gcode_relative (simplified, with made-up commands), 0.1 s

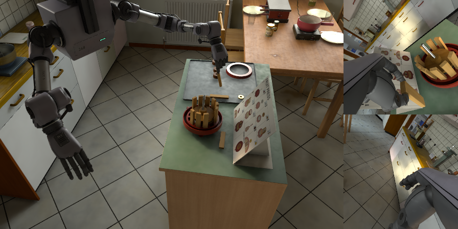R 592 -425 1182, 0 0 -100, 100 0 0, 96, tips 15 -12 123, 26 105 124, 5 106 125, -16 106 122, -40 102 103. L 513 482 1076, 16 12 -98, -77 64 -4, 10, tips 14 -30 124, 22 -65 126, 5 -45 64, -12 -43 57, -28 -40 52. Base. Camera 1247 -609 1929, -53 52 -67, 72 70 -3

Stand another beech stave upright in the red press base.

T2 G91 G1 X-1.4 Y-27.3 Z3.6 A-0.8 B0.6 C0.9 S0.0
T2 M100 (ring) -0.1 -0.2 -1.1
